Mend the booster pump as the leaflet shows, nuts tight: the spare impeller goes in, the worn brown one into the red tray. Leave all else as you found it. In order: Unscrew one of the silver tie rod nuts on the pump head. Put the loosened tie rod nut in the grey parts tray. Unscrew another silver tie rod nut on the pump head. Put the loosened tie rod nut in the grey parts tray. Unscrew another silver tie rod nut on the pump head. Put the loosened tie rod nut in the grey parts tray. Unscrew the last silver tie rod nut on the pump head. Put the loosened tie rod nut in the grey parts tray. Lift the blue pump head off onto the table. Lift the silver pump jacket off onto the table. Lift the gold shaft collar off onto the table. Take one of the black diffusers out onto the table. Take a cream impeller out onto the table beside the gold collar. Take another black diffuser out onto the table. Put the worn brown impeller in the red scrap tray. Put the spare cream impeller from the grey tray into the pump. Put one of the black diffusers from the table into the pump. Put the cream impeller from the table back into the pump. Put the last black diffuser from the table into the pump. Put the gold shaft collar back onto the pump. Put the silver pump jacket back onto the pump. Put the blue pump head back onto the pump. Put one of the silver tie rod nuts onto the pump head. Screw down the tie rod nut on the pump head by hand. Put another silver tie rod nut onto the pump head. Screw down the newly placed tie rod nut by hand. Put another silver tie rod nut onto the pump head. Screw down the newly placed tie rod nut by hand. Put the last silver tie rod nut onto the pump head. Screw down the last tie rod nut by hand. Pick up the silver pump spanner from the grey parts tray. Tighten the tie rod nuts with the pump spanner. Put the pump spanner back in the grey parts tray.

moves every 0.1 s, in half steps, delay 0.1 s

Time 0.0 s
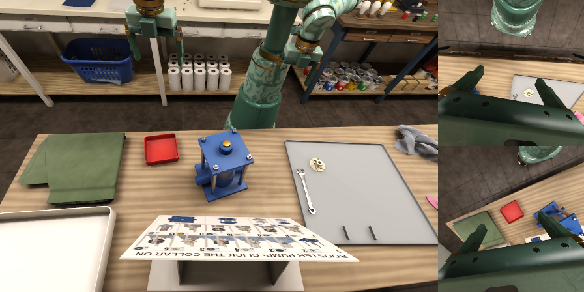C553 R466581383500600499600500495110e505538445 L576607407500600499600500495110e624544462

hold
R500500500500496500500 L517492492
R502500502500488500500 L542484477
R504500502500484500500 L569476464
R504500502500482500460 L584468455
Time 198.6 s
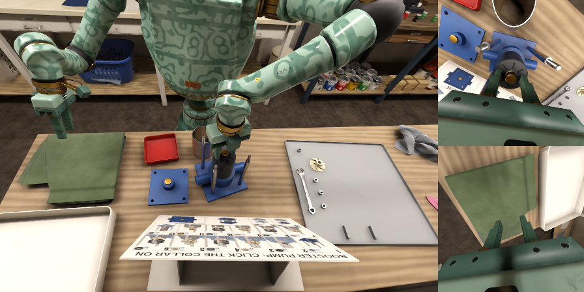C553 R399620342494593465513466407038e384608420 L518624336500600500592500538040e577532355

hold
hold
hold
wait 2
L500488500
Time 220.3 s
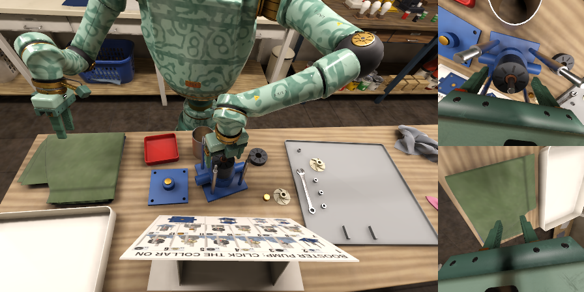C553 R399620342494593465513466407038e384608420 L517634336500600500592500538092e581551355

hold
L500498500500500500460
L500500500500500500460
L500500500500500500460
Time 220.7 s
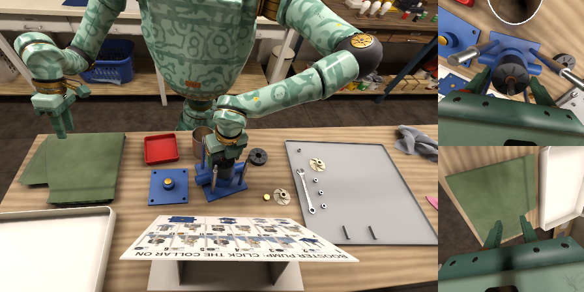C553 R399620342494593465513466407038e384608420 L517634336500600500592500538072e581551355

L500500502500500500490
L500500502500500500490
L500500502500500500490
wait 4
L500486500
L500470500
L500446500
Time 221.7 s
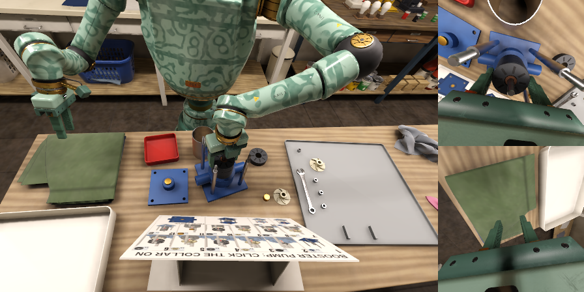C553 R400620342494593465513466407038e384608420 L517632336500600500592500538071e582549355

L500428500
L500412500
L508408499
L540424502502508500500
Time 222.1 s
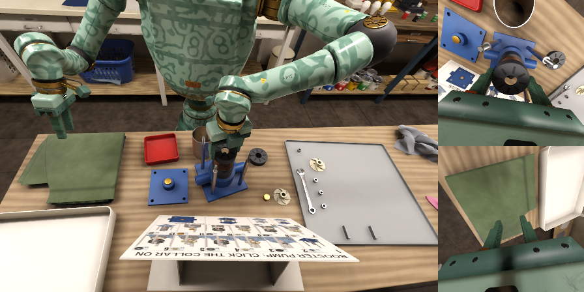C553 R399620342494593465513466407038e384608420 L518617336500600499592500538071e584538357

L579452503502516500500
L603476503500520500500
L613494502500520498500
L611514502502520498500
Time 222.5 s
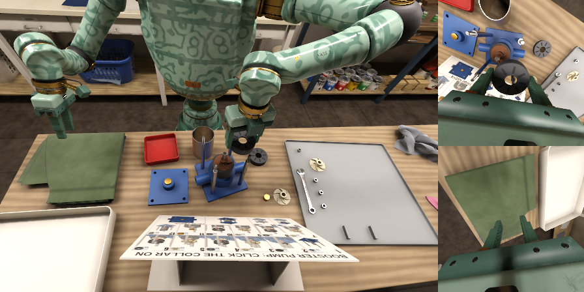C553 R400620342494593465513466407038e384608420 L534608336499600499596501528071e600537368

L603534503502520498500
L585562503500516498500
L565584503500512500500
L545600503500508500500
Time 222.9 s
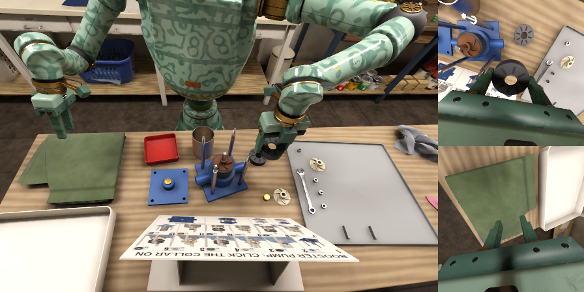C553 R400620342494593465513466407038e384608420 L554617336500600500599500515071e611546378

L530606503
L516610502498502498500e491540489
L506610501498502500500e482538480
L502604500e478546480
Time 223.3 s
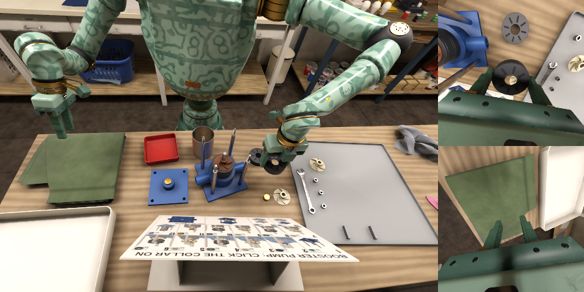C553 R400620342494593465513466407038e384609420 L559640337501600501599499512071e609555376

L500594500e478544482
L498572502
L498548502498500500521
L498524502
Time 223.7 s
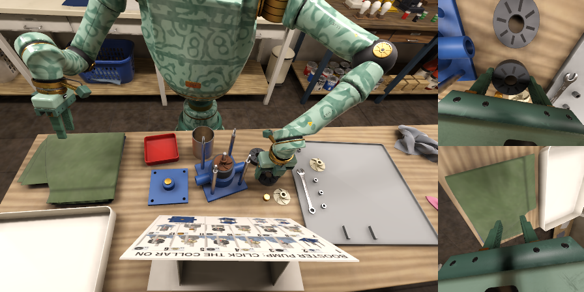C553 R400620342494593465513466407038e383609420 L559658336500600501599500512074e606562373

hold
L500500500
hold
hold
hold
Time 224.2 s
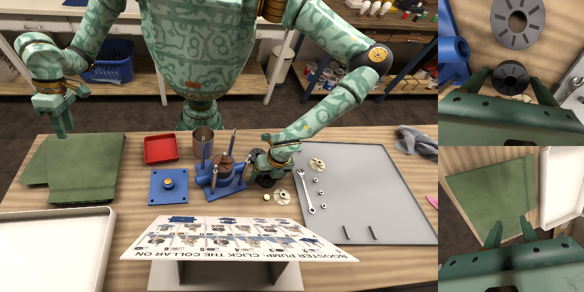C553 R399620342494593465513466407038e383609420 L559660336500600500599500512092e605563373

L500464500
L500426500
L500400500
L498392500
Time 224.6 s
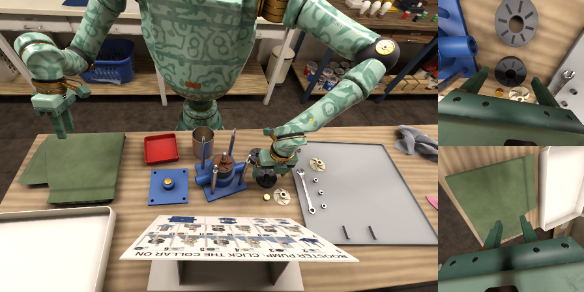C553 R400620342494593465513466407038e384609420 L559647336500600500599500512092e609557376

L496388500
L492386501502498500500
L484386500502496500500
L474392499502494500460
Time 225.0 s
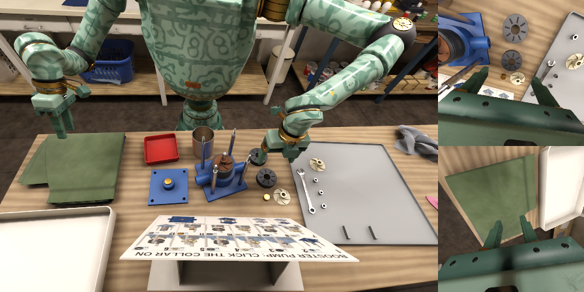C553 R400620342494593465513466407038e384609420 L558624336500600499599500513092e612548379

L447410498502490500460e477450474
L421432499502486500461
L401460499500482498500
L391484498500480500500
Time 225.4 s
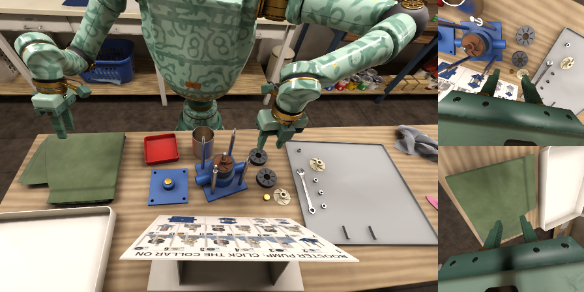C553 R399620342494593465513466407038e383609420 L543609336500600500597500522039e604538371

L389498500500478500500
L395500499500480500500
L415498499500484502500
L439498499500488502500
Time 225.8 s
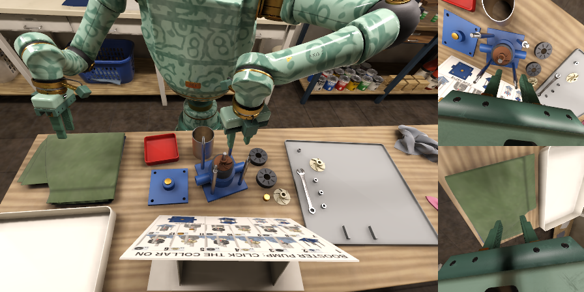C553 R399620342494593465513466407038e383609420 L522609336501600500593499536039e587535359

L470500501
L490500501
hold
hold
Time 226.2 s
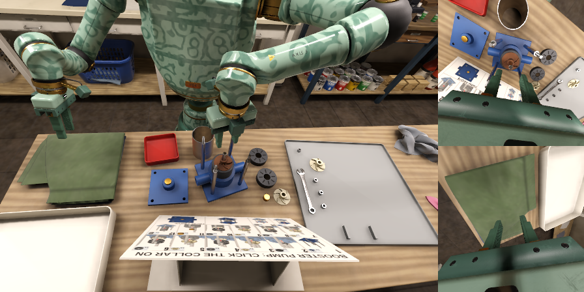C553 R400620342494593465513466407038e383609420 L518609336500600500592500538039e584534357

hold
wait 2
L500532502
L500566502
L500586500
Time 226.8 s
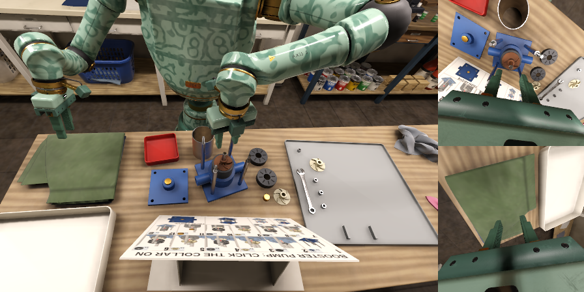C553 R399620343494593465513466407038e383609420 L518613336500600500592500538039e583538356

L500588500
L500574502
L500552502
L500526502
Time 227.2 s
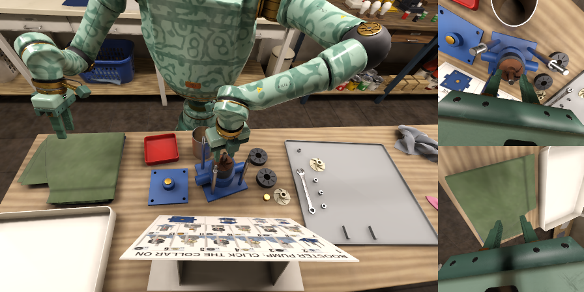C553 R400620342494593465513466407038e383609420 L518630336500600501592499538039e581548355

hold
hold
L500498500500500500462
hold
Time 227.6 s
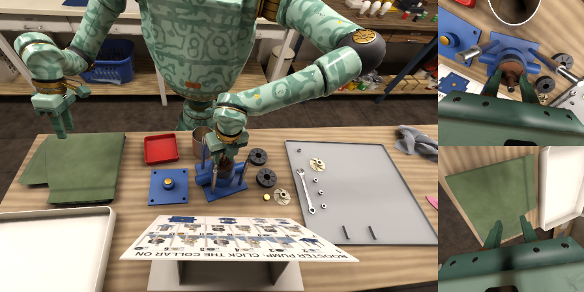C553 R399620342494593465513466407038e383609420 L518632336500600500592500538039e581549355

hold
hold
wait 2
L500486502
L500470502
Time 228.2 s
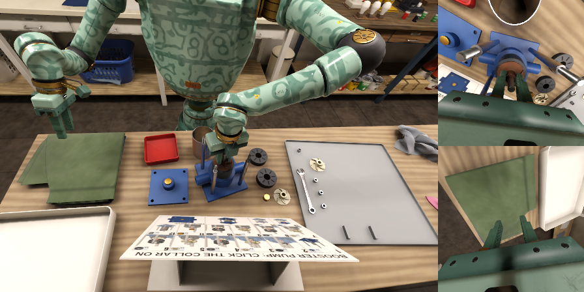C553 R399620342494593465513466407038e383609420 L518632336500600500592500538021e581548355

L500448500
L500432500
L500416500
L494410503500500500500
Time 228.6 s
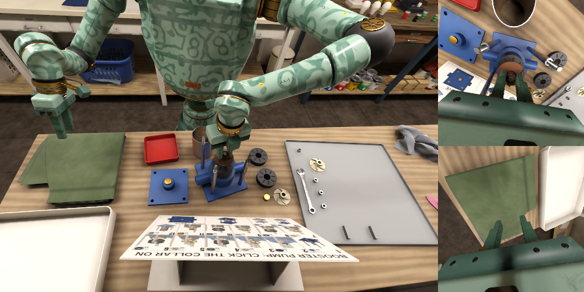C553 R399620342494593465513466407038e383609420 L518620336500600500592500538021e583540356

L465424514
L435446527
L410472538
L400490541
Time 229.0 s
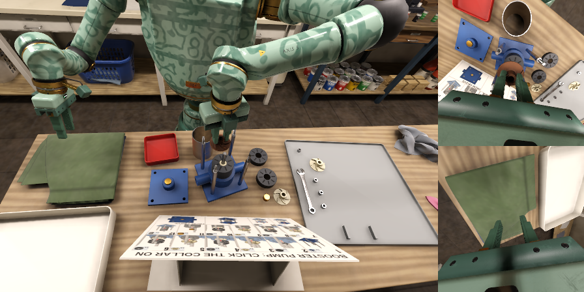C553 R400620342494593465513466407038e383609420 L509606340500600500592500538021e574531354

L400506543
L404518541
L412540538
L421562533
